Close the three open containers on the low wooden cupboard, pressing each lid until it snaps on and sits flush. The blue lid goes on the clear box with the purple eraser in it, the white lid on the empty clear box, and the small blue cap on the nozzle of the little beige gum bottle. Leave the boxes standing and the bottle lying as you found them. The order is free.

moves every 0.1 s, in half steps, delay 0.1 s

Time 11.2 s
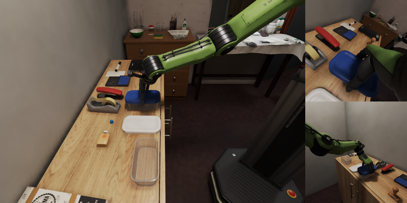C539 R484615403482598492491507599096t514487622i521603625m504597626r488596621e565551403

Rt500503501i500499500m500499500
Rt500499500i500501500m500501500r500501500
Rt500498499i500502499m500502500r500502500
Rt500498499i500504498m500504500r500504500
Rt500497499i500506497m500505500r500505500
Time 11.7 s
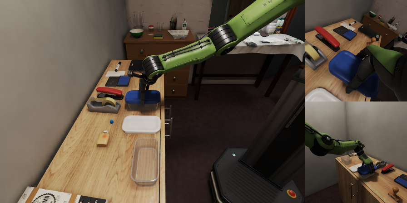C539 R484615403482598492491507599096t514484622i521603625m504599626r488597621e565551403

Rt500494497i500513493m500512497r500514497
Rt500497498i500511493
Rt501501499i500510494
Ri500500499
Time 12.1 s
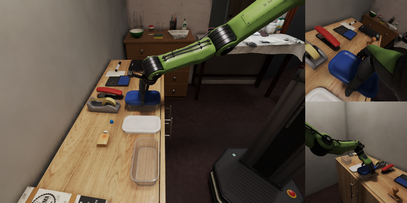C539 R484616402482598491491507599096t514479619i521612622m504610624r488610619e565551402

Rt500503501i500498501
Rt500501500
R500496500i500498501
R500480500503500501500
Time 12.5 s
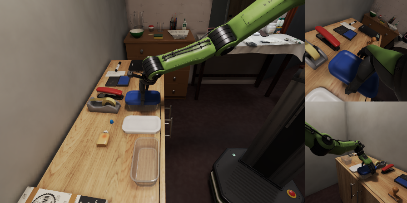C539 R484616402482598491491507599096t515482620i521612620m504612623r488612619e565551402

R500462500504500500500
R500452500504500500500
R500452500504502500500
R500470500
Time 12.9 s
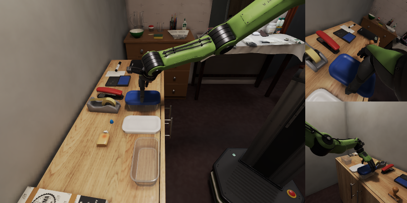C539 R484608402481598494492504600096t515482620i521611621m504612623r488612619e565550405

R500490500502500499500
R502500499
hold
hold
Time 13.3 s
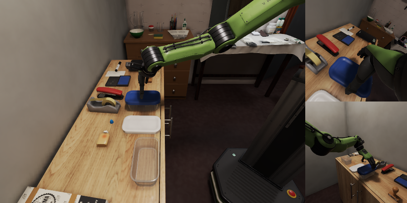C539 R484605403482598495492503600096t515482620i521611621m504612623r488612619e565550405

Rt517509503i501506498m500503499
Rt548540499i502513493m500514497r499506498
Rt560572482i504523484m500526491r498516493
Rt538592462i504523482m500530487r496524487
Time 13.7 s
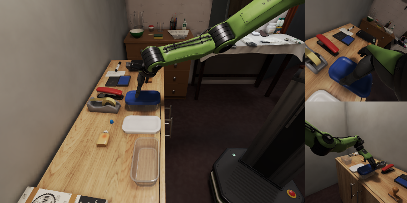C539 R484605403482598495492503600096t550504623i523621616m504621621r487616617e565550405

Rt495585455m500523486r496520487
Rt476553471i502507493m500513490
Rt484519490i501504496m500507493r499508492
Rt496501501i497492508m500496504r499505495
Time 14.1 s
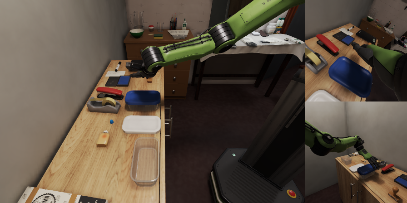C539 R484605403482598495492503600031t561600576i527642599m504651604r483641602e565550405

Rt497486510i491463525m499459521r500481512
Rt487473512i491430528m500411508r504427516
Rt475461506i495421514m502406469r507403481
Rt468459494i499448502m503440450r507426453
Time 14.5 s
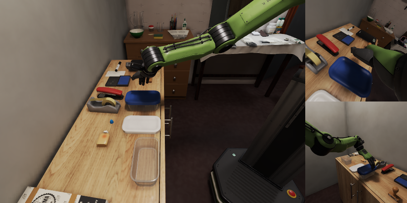C539 R484605403482598495492503600000t546575589i516576629m504563612r487569614e565550405

Rt477473493i501476497m502481463r503471454
Rt488484496i500495499
Rt495495498m500499496r500500492
R500500500500498500500i500497499
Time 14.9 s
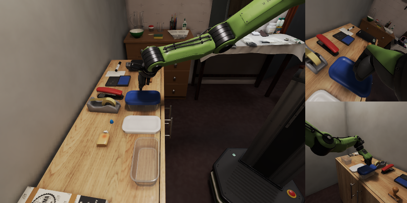C539 R484605403482598495492503600000t524546582i517553626m506544575r490540568e565550405

R500500500503490501500t497498498i500495498
R500502500503478503500
R502504499507464501500i500497499
R502506499510452503500i500499500
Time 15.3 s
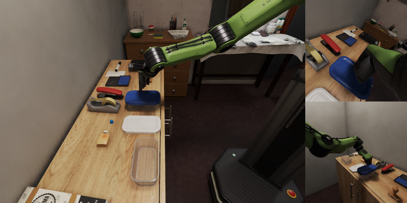C539 R484606403481598495481501598000t521545581i517548624m506543574r490540566e566551408

R501506497510446504500
R503508497513442505500
R503508497513440505500
R504506498516442507500
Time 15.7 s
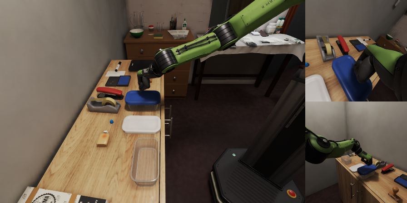C539 R485607402480598497439490579000t521544580i517548624m506543574r490540566e575552420

R506506498516442507500
R505508496516442507500
R505508496515446505500
R504506498513452505500
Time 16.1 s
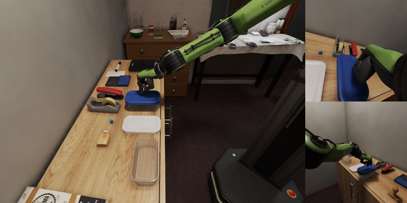C539 R485608402477597499413480545000t521544580i517548624m506543574r490540566e580549431

R502510499510460504500
R501514497508466503500
R502520499505476502500
R501522502503482501500
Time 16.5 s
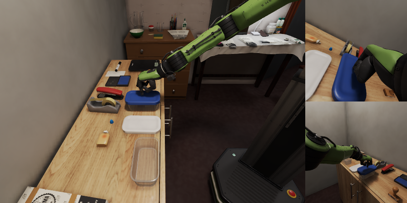C539 R486611402474597499405475520000t521544580i517548624m506543574r490540566e582547435

R500524500503482501500
R500526500505480502500i500499500
R501538502504478500500
R499544503504480500500i500499500
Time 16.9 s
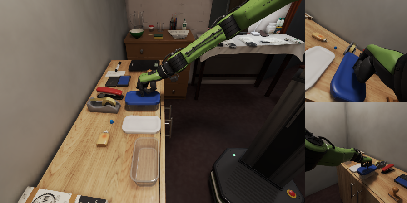C539 R486613402471596498404471505000t521544580i517548625m506543574r490540566e582547435

R500544504504488498500i500501500
hold
R499544503i500499500
Ri500501501
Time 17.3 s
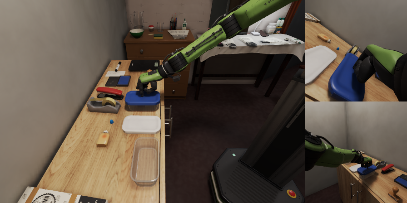C539 R486613402470595497405469498000t521544580i517548625m506543574r490540566e582547436

R501544502500504494500
R499536503499512492500i500499500
R499522503498520490500i500500501
R497500503494532490500i500499500
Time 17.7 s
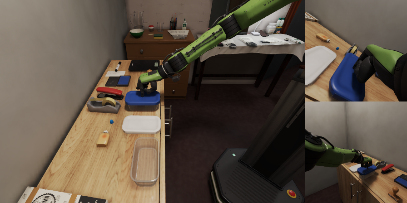C539 R486613402471596498404472505000t521544580i517548625m506543574r490540566e582547435

R498478501493540492500
R500454478495528498500
R505440453499508503500
R505448444503494503500
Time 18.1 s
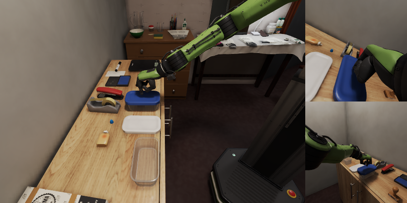C539 R485607399474596499406475523000t521544580i517547624m506543574r490540566e581547435

R499466449505488502500
R496486469504490500500
R497496488
R501500497500498500500
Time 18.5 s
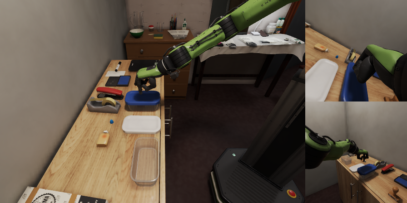C539 R485601390472596500405473517000t521544580i517547624m506543574r490540566e580548432

hold
Ri500501500
Rt500500508i499509503
Rt498491529i497528504
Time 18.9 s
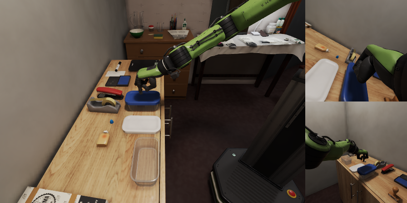C539 R485601390472596500405473516000t521544582i517550625m506543574r490540566e580548432

Rt496467542i498545502
Rt495449533i499546497
Rt497456514i501531495
Rt498473499
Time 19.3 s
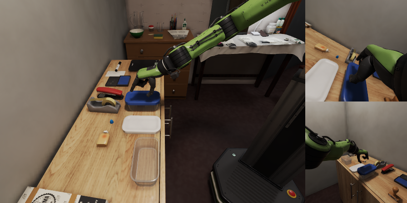C539 R485601390472596500405473516058t516499625i515601625m506543574r490540566e580548432

hold
Ri500503499
Rt500498500
hold
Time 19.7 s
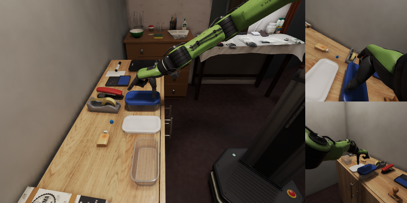C539 R485601390472596500405473516071t515488623i516605624m506543574r490540566e580548432

R505502491506492500500
R511506478513480499500
R519510466521466498500
R524514458528456499500
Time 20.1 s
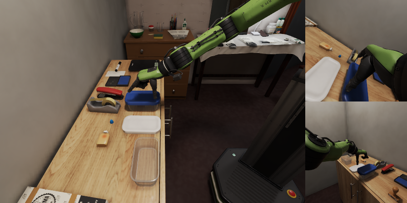C539 R488602387472596505404472501072t515488623i516606624m506543574r490540566e581549432

R528518452531450502500
R529520449532450504500
R530522451533450506500
R531524453533450508500
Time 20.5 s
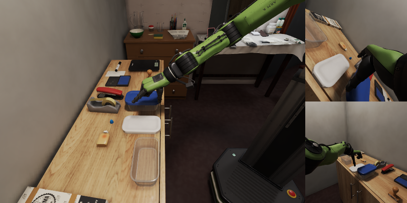C539 R492605378468593515410474465072t515488623i516606624m506543574r490540566e584553429

R530526457535452507500
R529526460534454510500
R526528463534458510500
R522532469533462508500
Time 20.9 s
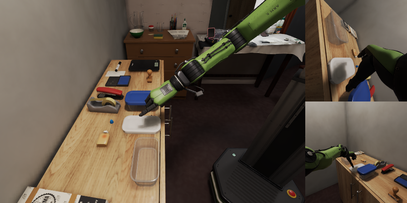C539 R498611369453585525433484428072t515488623i516606624m506543574r490540566e590560423

R516530476532468509500
R511526485529472508500
R507528491521482504500
R505536496511490500500
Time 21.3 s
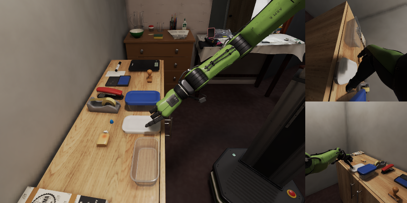C539 R500617365443576532449498414072t515488623i516606624m506543574r490540566e593564418

R503528497
R504514498502498499500
R502502499
hold
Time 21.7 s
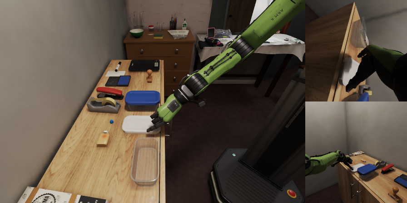C539 R501620365443576532451500413072t515488623i516606624m506543574r490540566e594565416

R500500500
R500514500502500499500
R500532500503498497500
R499538498
R499532498
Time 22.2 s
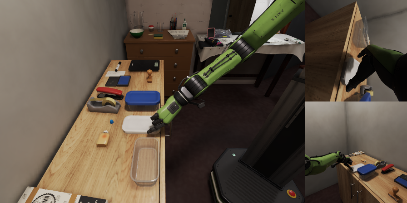C539 R501625365444576533451502413072t515488623i516606624m506543574r490540566e594566413

R500520500
hold
hold
Rt500501500i500499500
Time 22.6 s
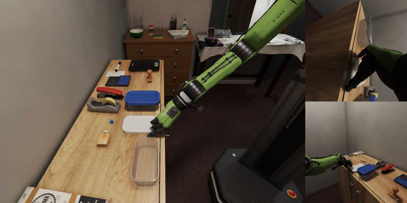C539 R501628365444576532452502412072t515488623i516606624m506543574r490540566e594567412

Rt500505501i500496501
Ri500495501
Rt500508501i500496500
Rt500507500i500503499
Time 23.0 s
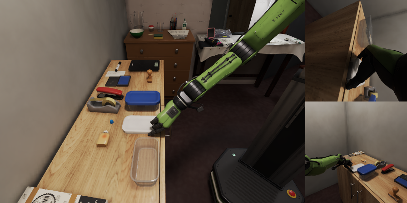C539 R501628365444576532452502412062t515494624i516598626m506543574r490540566e594567412

R501502502i499504499
Rt499505500
Rt500507500
Rt500507500
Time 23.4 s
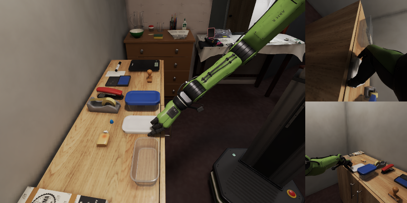C539 R501629365444576532452502412056t515501624i515601625m506543574r490540566e594567412

Rt500502500i500499500
Rt500506501i500494502m500500499r500500499
Rt500511501i500489503m500500497r500500497
R499498498t501514501i501488503
R499486498m500500497r500500497
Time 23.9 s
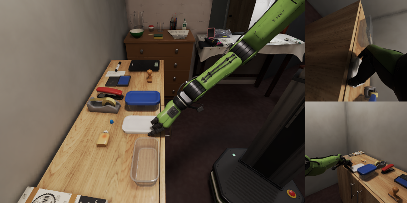C539 R501628365444576532452502412053t515503624i515599626m506543573r490540565e594567412

R499472498496502502500t501515500i500490502m500500497r500500497
R491470493492512497500m500500497
R479480485490528485500t499514500m500500497r500500497
R467486472485538480500
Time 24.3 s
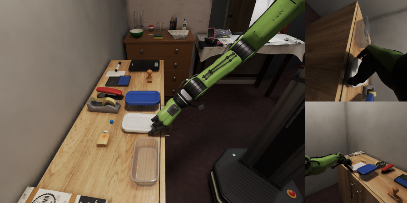C539 R501625365448579533447500415053t516502625i518597627m506543569r490540561e592567411

R460488466481542480500t500515500i498492501m501500497r500501497
R464494469478544479500
R466494475479544480500t501513500i500490502m500500497r500501498
R469494478478542483500
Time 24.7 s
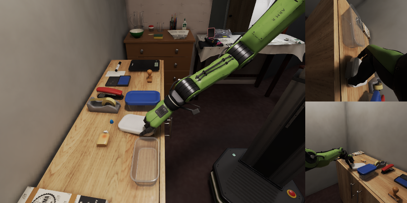C539 R494623358472590534423500436051t515505625i515599626m507543565r490541557e583565398

R471496482477542486500
R470498484476542488500t500511500i500488502m500501499r500502499
R471498486475542491500
R472498490473542492500
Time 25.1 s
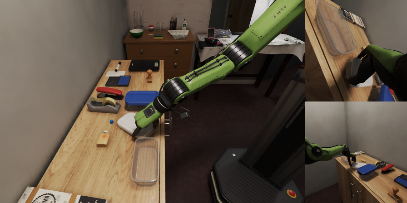C539 R488623353491597523407500463050t515505625i515598626m506544563r490542556e576562389

R474500493474542493500
R474500495472542496500t500513500i500489502m500501499
R475502497471542499500
R474502500471542499500
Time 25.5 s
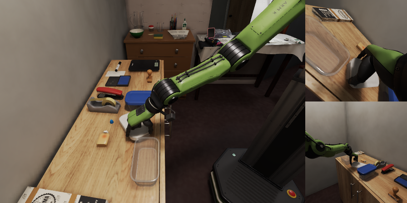C539 R483623351499600507401500490050t515506625i515597626m506545563r490543556e571559385

R474502500470540501500
R477502501472536505500
R479500502473530507500
R484504502479522506500
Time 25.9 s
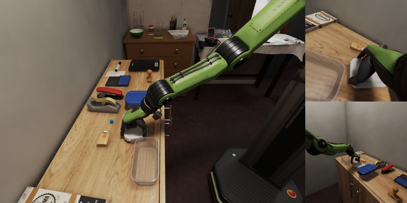C539 R477624350496599483402500522050t515506625i515598626m506545562r490543556e568556383

R488512503486512503500
R494512500
hold
hold
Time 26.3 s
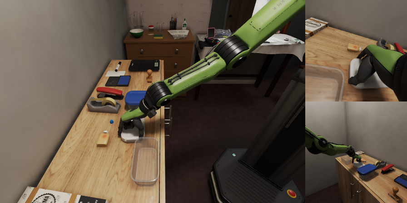C539 R475626350492597475405500530050t514506625i515597626m506545562r490543556e567555382

Rt501511500i500489502
Rt501505500i500495501
Rt500499500i500501500
Rt500498500i500502500
Rt500497500i500502499
Rt500496500i500502499
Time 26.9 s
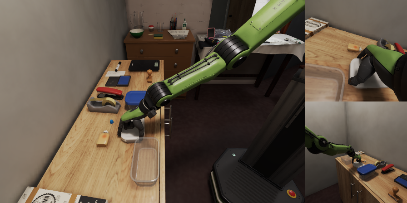C539 R475626350493597475404500530054t515504625i515600626m506545562r490543556e567555382

Rt500486499i500504499m500499504r500499503
Rt500484498i500507498m500499506r500497506
Rt501489498m500500506r500497507
Rt501497499m500500506r500499506
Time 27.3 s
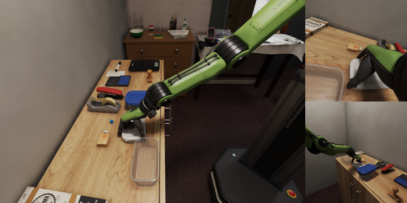C539 R475626350493597475404500529067t514491624i515602625m506544566r490542559e567555382

Rm500500505r500500504
Rm500499505
hold
Rr500500501
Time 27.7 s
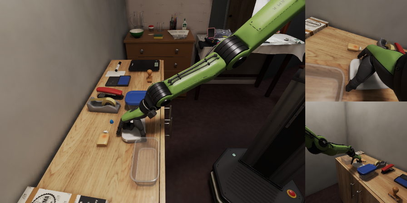C539 R475626350493597475404500529072t515488623i515605624m506544573r490540565e567555382

hold
R500500500
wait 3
R500492500
R500480500501500502500
R502470504507496501500
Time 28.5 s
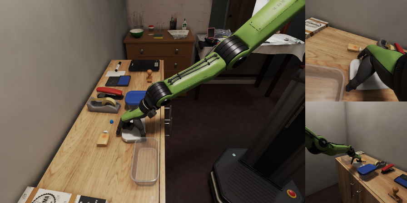C539 R475624350492597476404500529071t515488623i515605624m506543574r490540566e567556383

R501466508513490501500
R499472520523482499500
R498484533533472497500
R499490541537468496500
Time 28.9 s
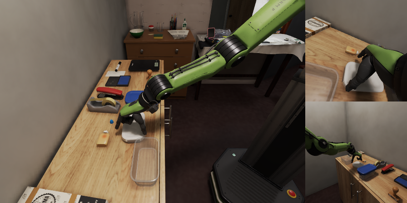C539 R475619355495599491401496516071t515488623i515605624m506543574r490540566e567556387

R499494541535468496500
R500496537531472496500
R501498530526476496500
R502502521520480496500
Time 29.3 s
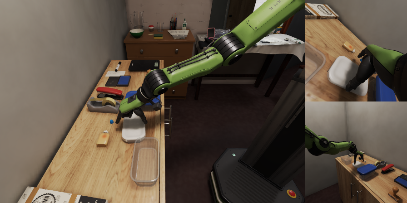C539 R475618364497599514400498494071t515488623i515605624m506543574r490540566e567555389

R501510513513486499500
R500508506506492500500
R501504502
hold
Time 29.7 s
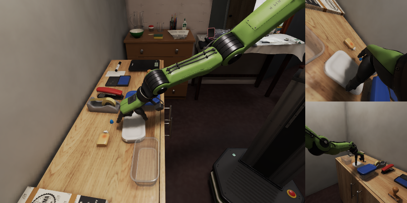C539 R475619366497598520401499487071t515488623i515605624m506543574r490540566e566555390

hold
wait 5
R505510502497504499500
R509522507493510499500
R508530510
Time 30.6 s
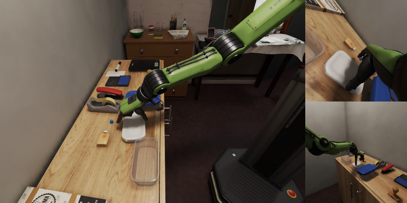C539 R475620366497598519401499488071t515488623i515605624m506543574r490540566e567555389

R505530507497504499500
R503524501497500499500
R499518498
R499510498
